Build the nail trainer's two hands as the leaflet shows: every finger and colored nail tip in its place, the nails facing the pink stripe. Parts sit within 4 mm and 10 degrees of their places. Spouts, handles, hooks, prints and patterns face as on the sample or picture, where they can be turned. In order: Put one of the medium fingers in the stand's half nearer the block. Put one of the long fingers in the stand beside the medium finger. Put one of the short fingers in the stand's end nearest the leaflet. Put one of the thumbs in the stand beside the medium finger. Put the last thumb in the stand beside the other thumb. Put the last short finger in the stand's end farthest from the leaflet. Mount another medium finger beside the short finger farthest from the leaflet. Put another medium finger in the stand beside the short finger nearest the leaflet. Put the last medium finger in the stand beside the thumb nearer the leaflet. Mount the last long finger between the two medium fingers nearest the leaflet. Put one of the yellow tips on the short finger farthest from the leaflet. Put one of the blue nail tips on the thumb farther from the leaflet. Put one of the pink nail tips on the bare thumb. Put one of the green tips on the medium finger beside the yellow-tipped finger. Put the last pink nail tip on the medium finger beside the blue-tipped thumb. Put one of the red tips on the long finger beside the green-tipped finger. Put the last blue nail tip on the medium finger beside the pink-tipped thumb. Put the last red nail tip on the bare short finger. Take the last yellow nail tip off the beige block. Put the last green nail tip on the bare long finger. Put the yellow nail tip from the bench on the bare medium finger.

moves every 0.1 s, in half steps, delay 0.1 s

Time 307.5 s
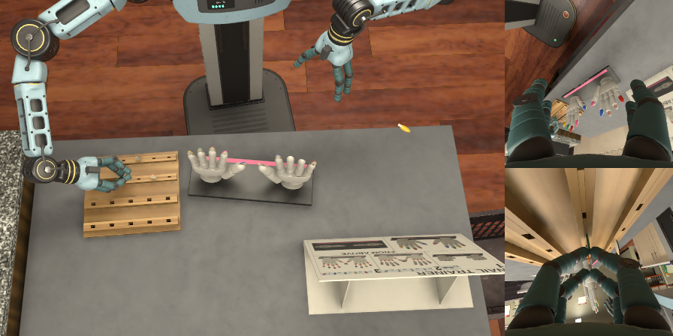C570 R416845372573566518492483598001t518492631i519509632m481508631r481494632e375776432 L545793418482597481571500430112t518566631i519434631m481434631r481566631e615766469

Rt500523488i500467479m500470480r500530479
Rt500529481i500459467m500462468r500539467
R501494502
R501486502m500464470
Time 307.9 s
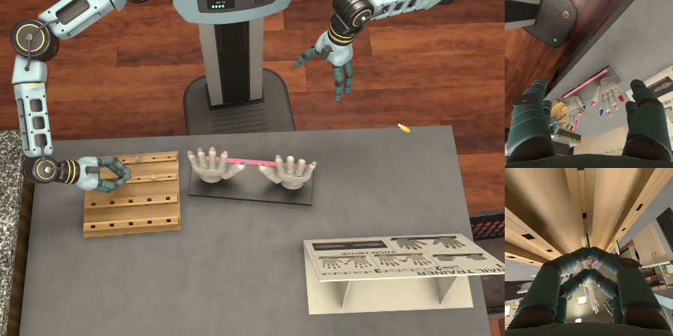C570 R416845372573566518492483598000t518495630i519507631m481505630r481496630e375776432 L545793418482597481571500430112t518566631i519434631m481434631r481566631e615766469

R501476502t500526482
R501468502t500522486i500466475m500470477r500531476
R499466503t500517491i500473483m500477485r500524484
R499466503t500512494i500479488m500483490r500518489
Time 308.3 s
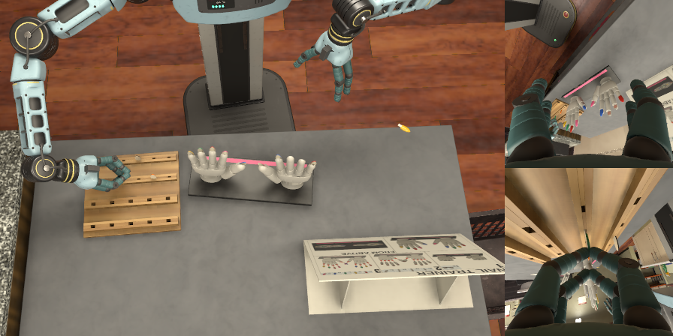C570 R416842372573566518492483598000t518495630i519507631m481505630r481496630e374774433 L545793418482597481571500430112t518566631i519434631m481434631r481566631e615766469

R499476503
hold
hold
hold
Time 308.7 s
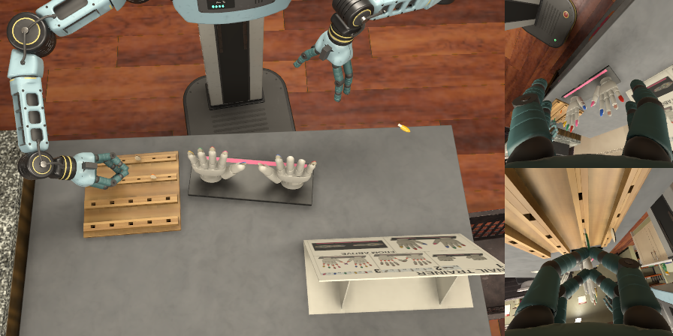C570 R416838372573566518492483598000t518494631i519507631m481506630r481496630e373774434 L545793418482597481571500430112t518566631i519434631m481434631r481566631e615766469

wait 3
R504480503
R508458502
R531432503500502500500
R557414505
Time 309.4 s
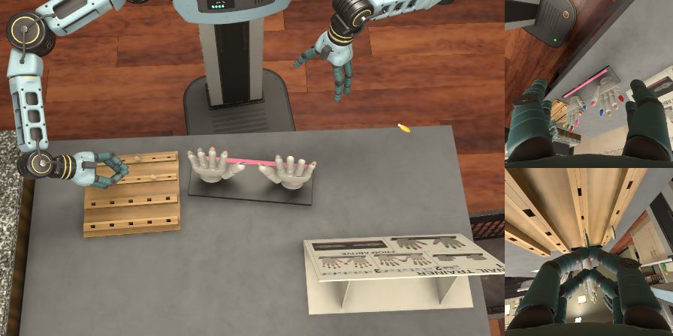C570 R416835372573566517492483598000t518494631i519507631m481506630r481496630e372772435 L545793418482597481571500430112t518566631i519434631m481434631r481566631e615766469

R590404506501502497500
R612402505501502497500t500515493i500477487m500480489r500521488
R630404504t500517490i500473483m500476485r500524484
R638410506501504497500t500520488i500469479m500472481r500528480e512482475
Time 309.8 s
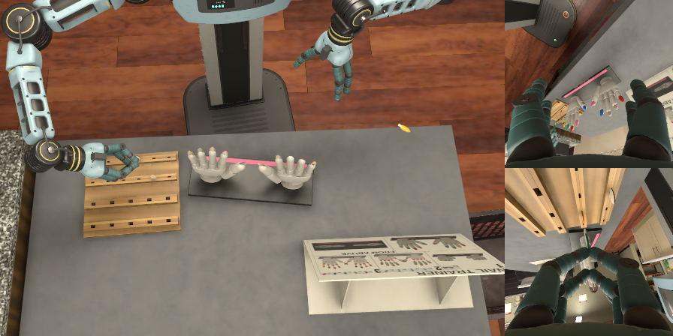C570 R430820372573566517493483598000t518494631i519507631m481506630r481496630e372769436 L545793418482597481571500430112t518566631i519434631m481434631r481566631e615766469

R643414506500504496500t500523486i500466476m500469478r500531477e518480467
R644418508500506496500t500525484i500463472m500466474r500534473
R645420507t500527482i500460467m500464470r500537469
R648424508503504496500
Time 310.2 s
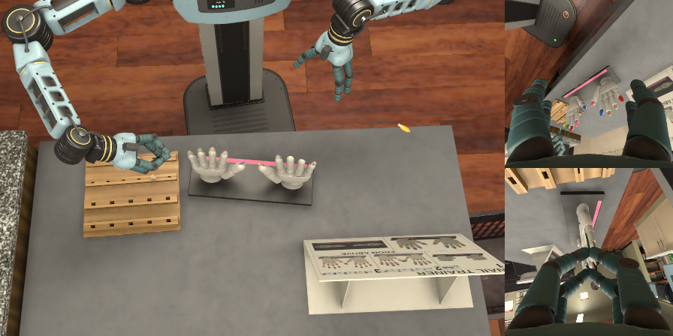C570 R453806372574565515495483598000t518495630i519507631m481506630r481496630e375766430 L545793418482597481571500430112t518566631i519434631m481434631r481566631e615766469

R650428507503504496500m500464470
R651432506502504495500
R653436505500504496500
R654440507500506496500e581470431
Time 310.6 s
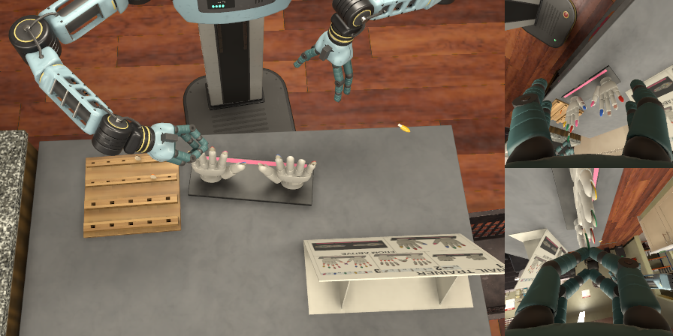C570 R477795373575564514497482598000t518495630i519507631m481505630r481496630e384764419 L545793418482597481571500430112t518566631i519434631m481434631r481566631e615766469

R657446508
R659452507500506496500
R659464507
R656478506500504496500
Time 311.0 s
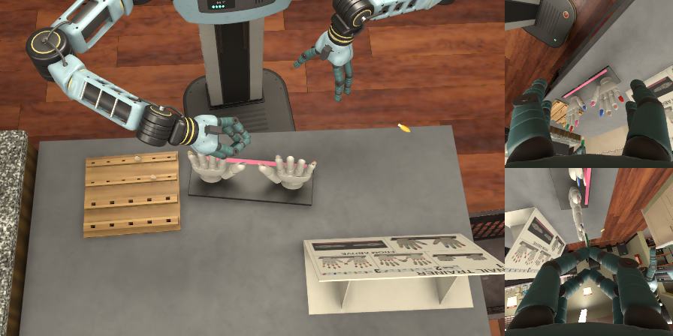C570 R502787373576563513499482598000t518495630i519507631m481505630r481496630e399758408 L545793418482597481571500430112t518566631i519434631m481434631r481566631e614766468

R635502506
R609526504501504497500
R570550503
R538566502
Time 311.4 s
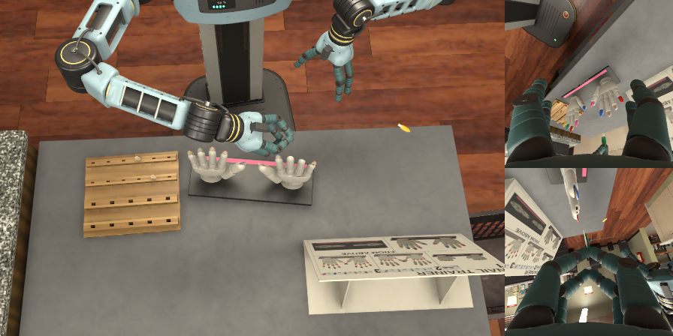C570 R523787374577562512500481598000t518495630i519507631m481505630r481496630e414758402 L545793418482597481571500430112t518566631i519434631m481434631r481566631e615766469

R514568501
R505560502t500525484i500463471m500466473r500534472
R501546502t500519488i500469479m500473481r500528480
R499530503t500514493i500477487m500481489r500520488
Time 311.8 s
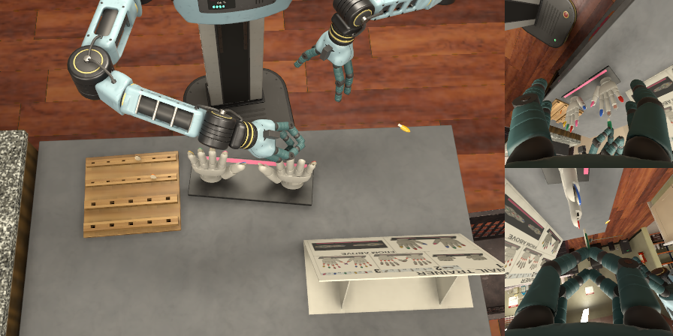C570 R527797374578562512500481598000t518495630i519507631m481506630r481496630e416763402 L545793418482597481571500430112t518566631i519434631m481434631r481566631e615766469

R498516501t500512494i500479488m500483490r500518489
R498506501
Rt500513494m500482490
hold
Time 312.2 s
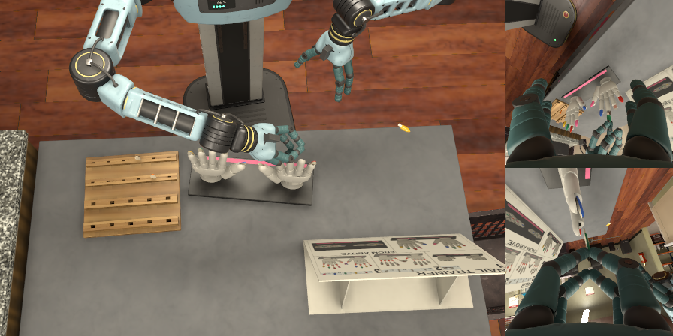C570 R527800373578562512500481598000t518494631i519507631m481506630r481496630e416764402 L545793418481596481571500430112t518566631i519434631m481434631r481566631e615766469

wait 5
R495498503
hold
hold
hold
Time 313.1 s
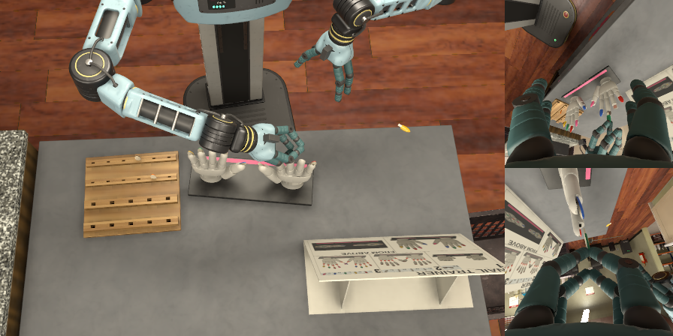C570 R527800374578562512500481598000t518494631i519507631m481506630r481496630e415763402 L545793418481596481571500430112t518566631i519434631m481434631r481566631e615766469

hold
R498502496
R498504492502498499500
R499506494
R498506496
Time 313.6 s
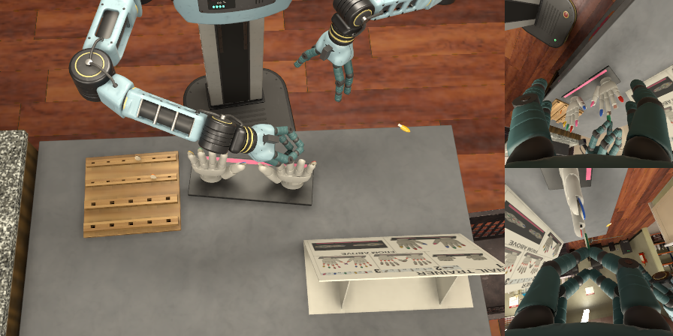C570 R527801373578562512500481598000t518494631i519507631m481506630r481496630e416764401 L545793418481596481571500430112t518566631i519434631m481434631r481566631e615766469

R500506500
R498508501
R499508503
R499510503
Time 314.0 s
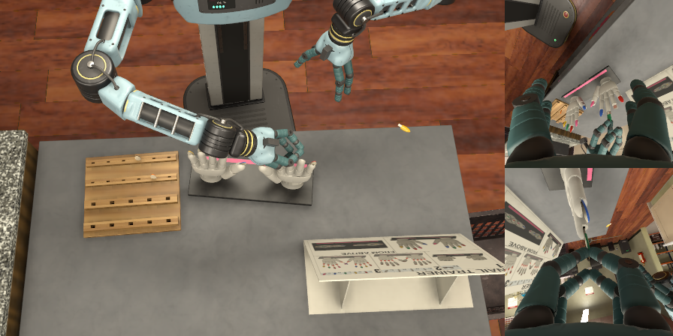C570 R527802372578561513499480598000t518494631i519507631m481506630r481496630e416765401 L545793418481596481571500430112t518566631i519434631m481434631r481566631e615766469

R499512503
R499514503
R501520502t500516491i500475485m500478487r500522486
R502524504t500519489i500471481m500474483r500526482
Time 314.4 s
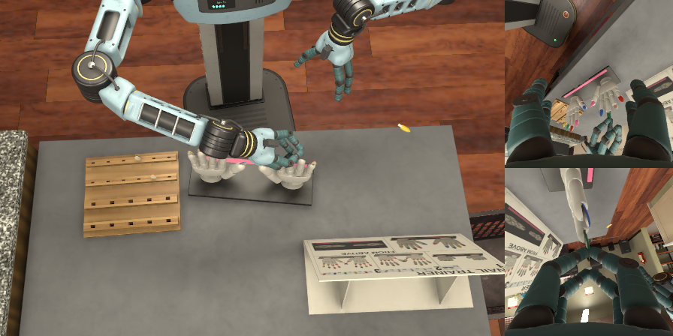C570 R527803372578561513499480598000t518494631i519507631m481506630r481496630e416766401 L545793418482596481571500430112t518566631i519434631m481434631r481566631e615766469

Rt501521488i500467477m500470480r500529479
Rt501523486i500464473m500467476r500532475
R503512501t501525484i500461468m500465472r500535471
Rt501526483i500460466m500464470r500536469
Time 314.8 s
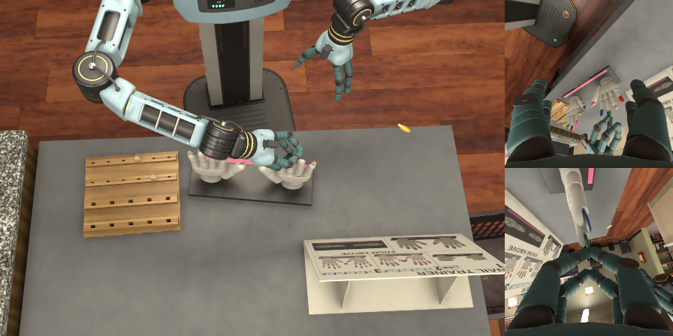C570 R527805372578561513500480598000t518495630i519507631m481506630r481496630e417767401 L545793418482596481571500430112t518566631i519434631m481434631r481566631e615766469

R501512502
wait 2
R501506502t501520488i500467477m500471479r500529478
R499502503t500507496i500488494m500489494r500511494
R499500503t500499500i500501500m500501500r500499500
Rt500497500i500503500m500503500r500497500
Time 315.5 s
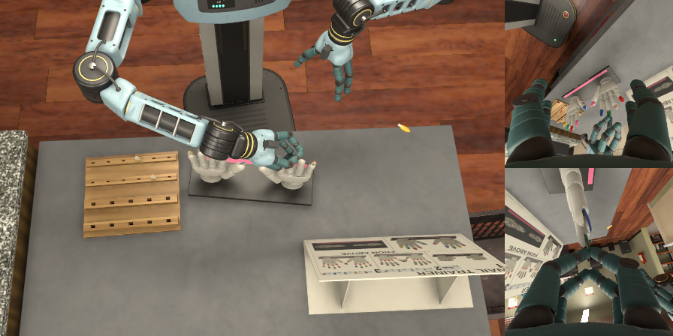C570 R527805372578562513499480598000t517495630i519508631m481506630r481496630e417767401 L545793418482597481571500430112t518566631i519434631m481434631r481566631e614766468

R498498501t500496500i500503500r500497500
R499494503
Rt501502502i500499500m500497501r500503501
R497494504t501502502m500498501r500503501
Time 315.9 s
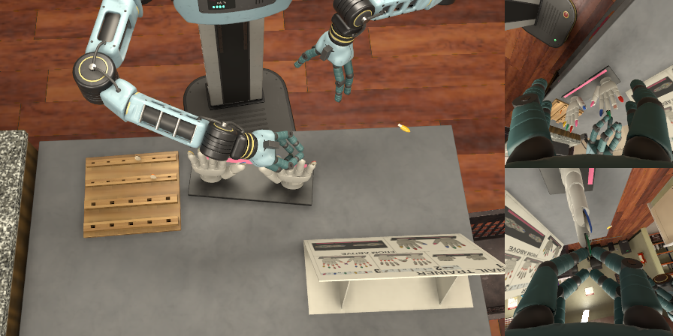C570 R527805372578562513499480598004t517491630i519512631m481509630r481493630e417766401 L545793418481597481571500430112t518566631i519434631m481434631r481566631e615766469

Rt501503501m500497501
Rt501501499i500497499m500499499r500501499
Rt500511494i500482491m500483491r500517490
Rt500520487i500468479m500470479r500530478
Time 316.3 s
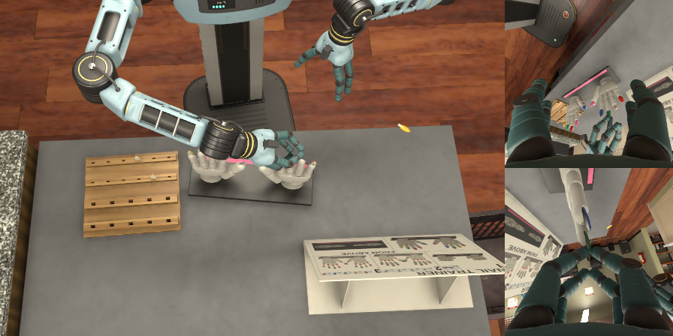C570 R527804372578561513499480598000t519494631i519510631m481508631r481494631e416766401 L545793418481596481571500430112t518566631i519434631m481434631r481566631e615766469

Ri500470480r500530479
Rt500519489i500471481
Rt500519489i500470480m500471480r500530479
R498502501m500470479r500530478
R499506503t500520488i500469478r500531477
R499512503i500468478m500469478
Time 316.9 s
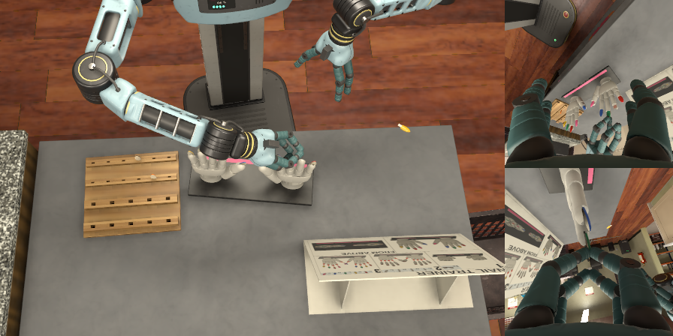C570 R527805372578561513499480598000t518496629i519508630m481506630r481496630e416766401 L545793418481596481571500430112t518566631i519434631m481434631r481566631e615766469

R501516502t500521486i500466475m500467475r500533474
Rt500524484i500463471m500464471r500536470
Ri500462470m500463470r500537469
hold
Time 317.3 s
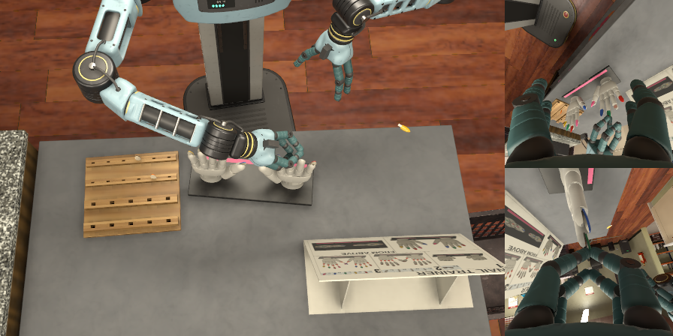C570 R527805373578561513499480598000t518496629i519508630m481505630r481496630e417767401 L545793419482596481571500430112t518566631i519434631m481434631r481566631e615766469

hold
hold
R501512502
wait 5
Rm500464470r500536469
Rt501523484i500463470m500465470r500535469
Rt501522485i500463469m500466470
R501508502t500511493i500479487m500482487r500518487 L507502501t500488500i500512500m500512500r500488500
R498504501t500498500i500502500m500504500r500496500 L523508501
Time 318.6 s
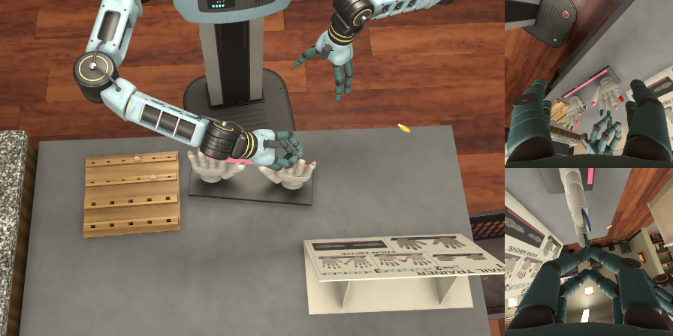C570 R527805373578561513500480598000t518496629i519508630m481505629r481496630e417767401 L545793418482596481571500430112t518566631i519434631m481434631r481566631e615766469

R498502501t500496500i500504500m500506500r500493500 L545518503502498499500t500490499r500489499
R498500501t500494501i500505501m500508501r500492501 L563528502504496498500t500490499i500509499m500509499r500490499
R496490502i500503500m500505501r500495501 L579538502504496495500t500489499i500510499m500510499r500489500
R496474502t500496501i500501500m500502500r500498500 L587546500506496494500t500488494i500511498m500511498r500488494
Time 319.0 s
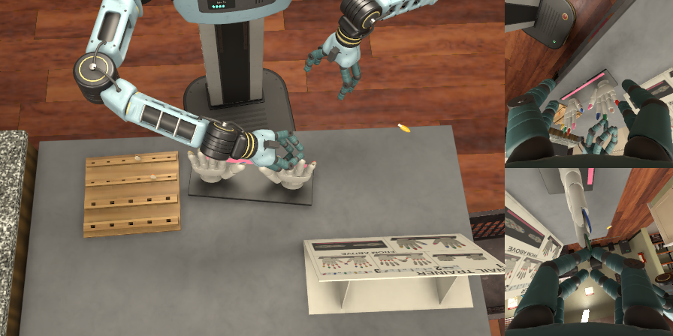C570 R527805372578562513499480598002t517494628i519513630m481512630r481490630e417767401 L552796418482597482572501430087t518550631i519448631m481448631r481551631e617766478

R496458509498502501500t501497501i500499500m500500501r500498500 L592554497508494493500t500487486i500511491m500511491r500487488
R499450519t501497501e495462503 L594558496510494492500t500484482i500514485m500514485r500483482
R503450546500510504500t501497502m500501501r500498501e488444507 L593564495509492491500t500487486i500516483m500516483r500486485e501496543
R509452579500524509500i500500501 L593566495509492491500t500494494i500512487m500512487r500495494
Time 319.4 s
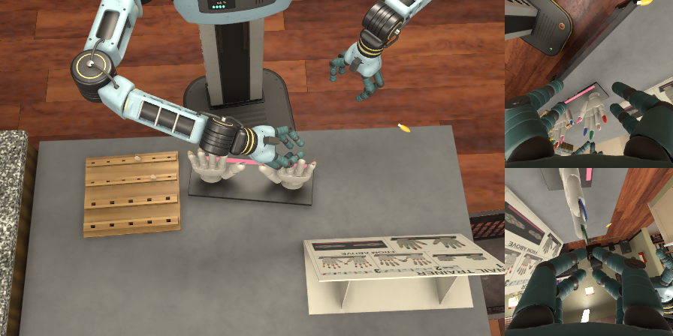C570 R527799374578562512501481598007t518489630i519513631m481513630r481488630e415761402 L567805417485598486574502432053t519532616i519463622m481463622r481534619e617766488

R513458611503536514500 L590568494509492491500t500498498i500506494m500505494r500496496
R518468636503544514500t500499500 L587572493509492491500t500499499i500500501m500499500r500498499
R514478638502544512500 L585576492509494491500t500496498i500504500m500504500r500493496
R510488627503542510500m500499500r500501500 L584578491509494491500t500499500i500503499m500503499r500498500
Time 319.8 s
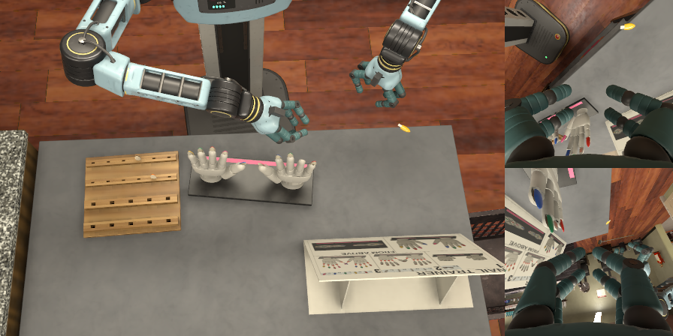C570 R530793390574567497521481596009t519487631i519513631m481513631r481487631e416739407 L582816416489599491576502436041t518527612i519471614m481470614r481528613e617765492

R504496603504532507500 L581580490507492492500t500497499i500507496m500508496r500494498
R498500576505522504500 L577584490507492492500t500502501i500499498m500500498r500502500
R495502553504512503500 L572586490506492490500i500498499
R493504533 L567590489508494489500
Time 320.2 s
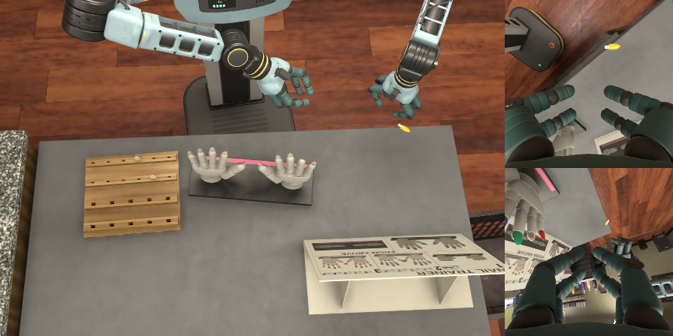C570 R531792406570570485538481591010t519487631i519513631m481513631r481487631e423722416 L596830414493600495579502439035t518526612i519475612m481475611r481525612e617767490

R494502519 L559590491508494489500t500501500
L551592493507494492500
L538586495
L526578497502496495500
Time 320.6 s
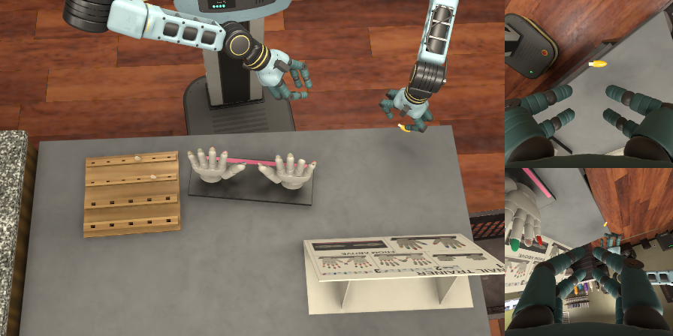C570 R531792409569570485539480590010t519487631i519513631m481512631r481487631e423721416 L606844412498600500581502441039t518528612i519473612m481473612r481527612e617771486

L515564499
L506550499
L502536499
L499524498
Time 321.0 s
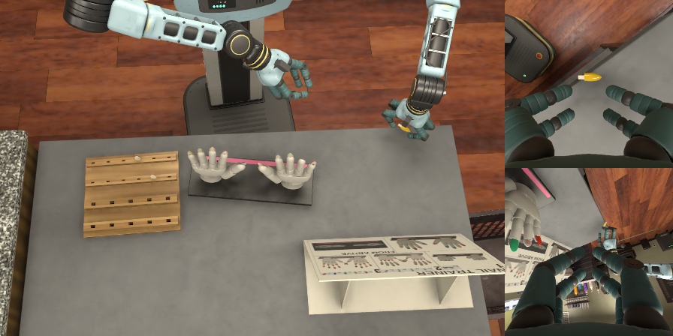C570 R531792409569570485539480590010t519487631i519513631m481512631r481487631e423721416 L609855412500600500582501442039t518528612i519473612m481473612r481527612e617774484

L498514501
hold
hold
hold
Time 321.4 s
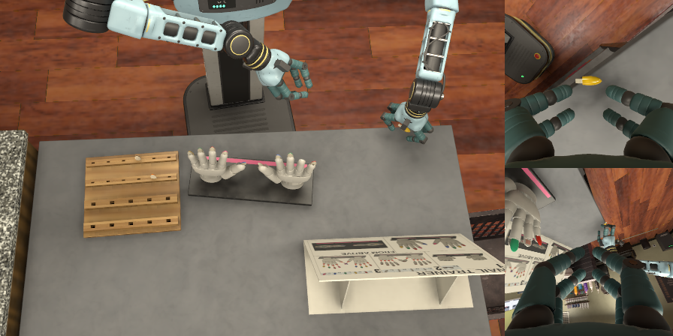C570 R531792409569570485539480590010t519487631i519513631m481512631r481487631e423721416 L609857412500600500582500442039t518528612i519473612m481473612r481527612e616775483

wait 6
L496498500
hold
hold
hold
hold
L497504504502500504500
L496512505506500506500
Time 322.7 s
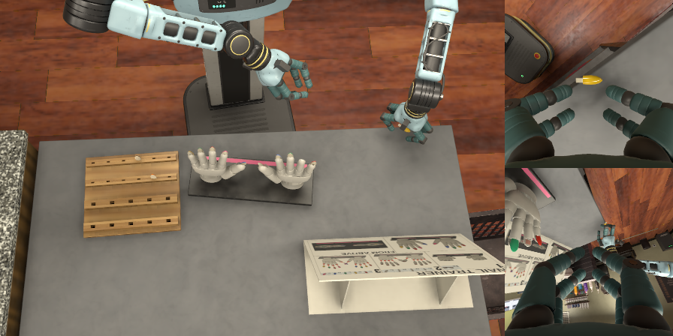C570 R531792409569570485539480590010t519487631i519513631m481512631r481487631e423721416 L608857412500600500582500442039t518528612i519473612m481473612r481527612e616775483

L497518504
L496520502
L498518501501500502500
L496516502
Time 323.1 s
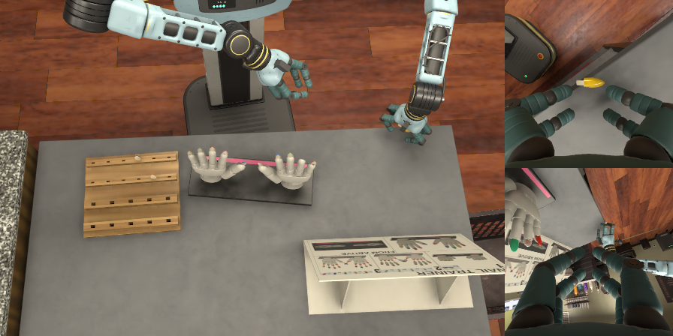C570 R531792409569570485539480590010t519487631i519513631m481512631r481487631e423721416 L608860412497600503582504443039t518528612i519473612m481473612r481527612e616777481

L497510504
L497508504
hold
hold
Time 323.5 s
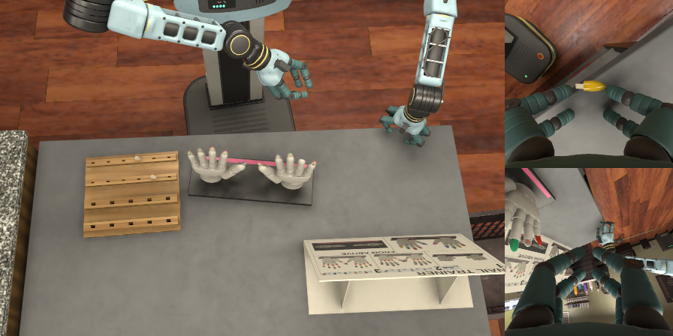C570 R531792409569570485539480590010t519487631i519513631m481512631r481487631e423721416 L608862412497600503582504442039t518528612i519473612m481473612r481527612e616777481

hold
hold
L498498501
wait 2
L498500501498500496500
L499502503497500495500
hold
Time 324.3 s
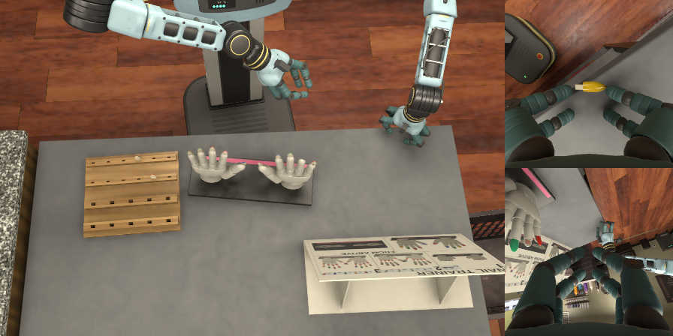C570 R531792409569570485539480590010t519487631i519513631m481512631r481487631e423721416 L608863412498600502582503442039t518527612i519473612m481473612r481527612e616777481

L499500503
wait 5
Lt500497498i500503498m500503498r500498498
L498500501
Lt500497498r500497498
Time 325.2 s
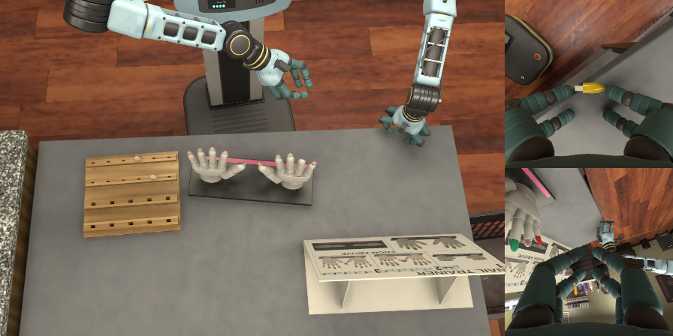C570 R531792409569570485539480590010t519487631i519513631m481512631r481487631e423721416 L608863412499600501582502442035t518525610i519474611m481475610r481526611e616777482

Lt500497499i500503499m500503499r500497499
Lt500497499i500503499m500503499r500496499
Lt500494499i500503499m500506499r500496499
Lt500495500i500506500r500494500
Lt500495500i500505500m500505500r500495500
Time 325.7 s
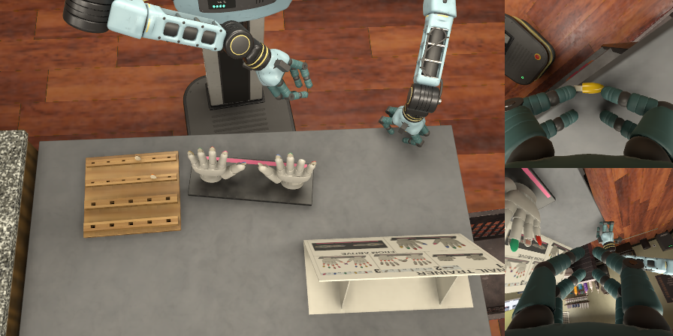C570 R531792409569570485539480590010t519487631i519513631m481512631r481487631e423721416 L608863412499600501582502442025t518519609i519478609m481480609r481521609e616777481

Lt500495500i500505500m500505500r500495500
Lt500495500i500499500m500505500r500495500
Lt500495500m500505500r500495500
Lt500495500m500505500r500495500
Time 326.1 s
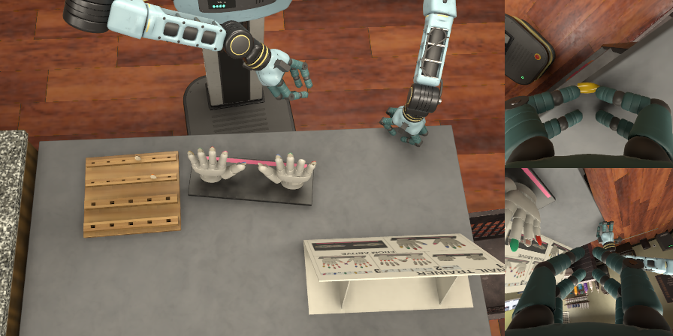C570 R531792409569570485539480590010t519487631i519513631m481512631r481487631e423721416 L608863412499600501582502442017t518514609i519481609m481485609r481515609e616777481

Lt500495500m500505500r500495500
Lt500495500m500505500r500495500
Lt500495500m500505500r500495500
Lt500495500m500505500r500495500
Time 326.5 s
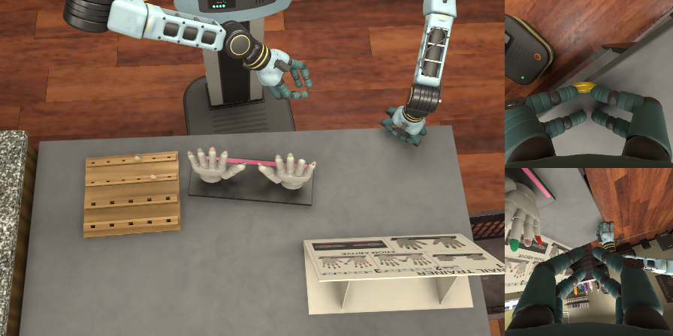C570 R531792409569570485539480590010t519487631i519513631m481512631r481487631e423721416 L608863412499600501582502442012t518508609i519479609m481491609r481510609e616777481

Lm500505500r500495500
Lt500500499i500503499m500501499r500499499
Lt500498499i500507497m500504497r500496497
hold
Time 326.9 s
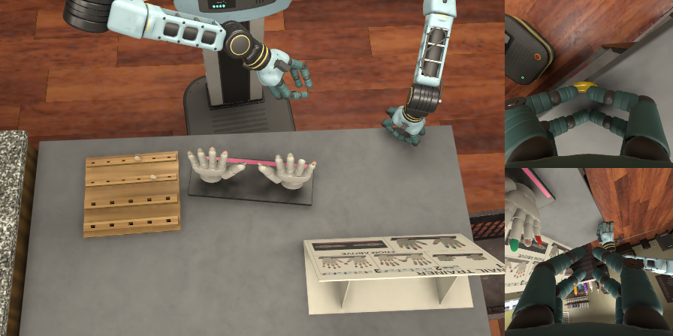C570 R531792409569570485539480590010t519487631i519513631m481512631r481487631e423721416 L608863412499600501582502442007t518505608i519482609m481494609r481507609e616777481

Lt500498499r500496497
hold
Lt500499500i500502500m500504498r500496498
Li500501500
hold
Lt500499500i500501500m500504498r500495497
hold
Lr500496497
Li500501500m500504497
hold
hold
Lm500503497
Lr500497497
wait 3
Lm500502498r500498498
hold
hold
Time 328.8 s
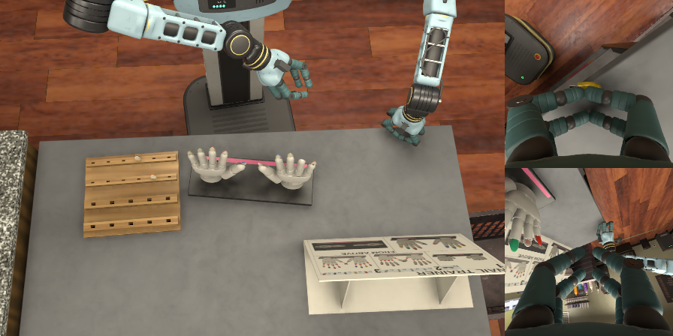C570 R531792409569570485539480590010t519487631i519513631m481512631r481487631e423721416 L608863412499600501582502442000t518502608i519487607m481494608r481507608e616777481

hold
L498496501m500502498
L498494501r500498498
L498490501
L497490504m500501499
L498490513499492498500t500502500m500498499r500502499
L497492524499484498500t500508501i500499501m500492501r500508501
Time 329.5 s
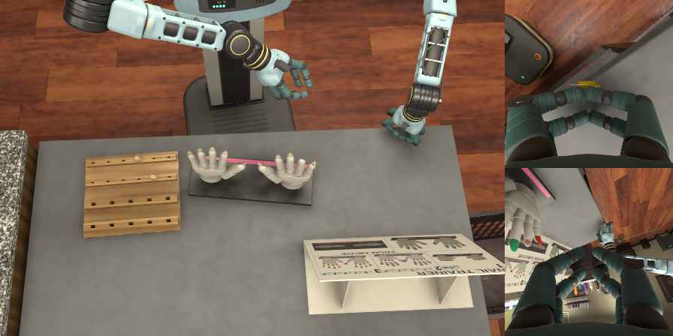C570 R531792409569570485539480590010t519487631i519513631m481512631r481487631e423721416 L608862412499600501582502442000t518502608i519487607m481494608r481507608e616777482

L498496530499480498500t500512501i500498502m500489501r500511501
L498500530499480498500
L498506522m500495501r500505501
L500510512r500501500
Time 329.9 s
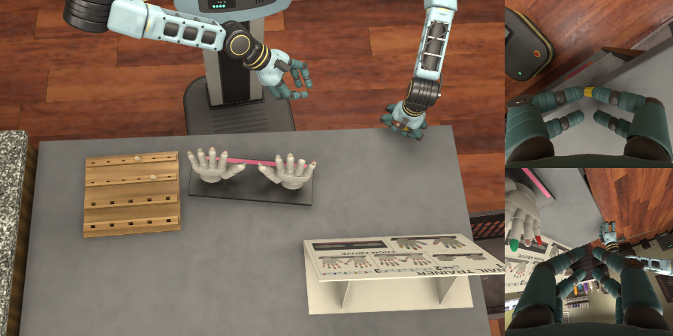C570 R531792409569570485539480590010t519487631i519513631m481512631r481487631e423721416 L608862416500600501587500451011t518513609i519486609m481484609r481516609e617775486

R498500501 L497510504
L498508501m500501500r500499500
hold
Lr500499500
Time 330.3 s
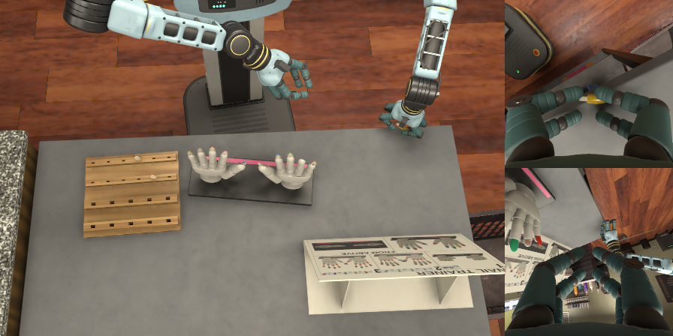C570 R531793409569570485539480590010t519487631i519513631m481512631r481487631e423721416 L608863417500600501588500453012t518514609i519486609m481484609r481516609e617775485

Lm500501500r500499500
hold
Lm500501500r500499500
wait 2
Lt500496500i500504500m500505500r500495500
L496498502
Lt500499499i500502499m500502499r500498499
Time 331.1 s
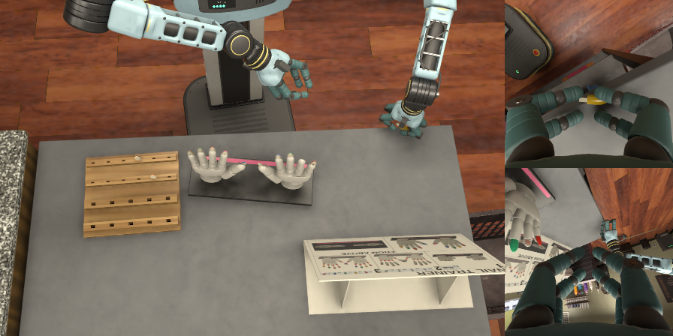C570 R531793409569570485539480590010t519487631i519513631m481512631r481487631e423721416 L608864417500600501588500453009t518512609i519487609m481487609r481513609e617775485

Lt500496497i500507495m500507495r500493495
L496500502t500498500i500503499m500503499r500497499
Lt500496498i500506497m500506497r500494497
L498502501t500495497i500507496m500507496r500493496
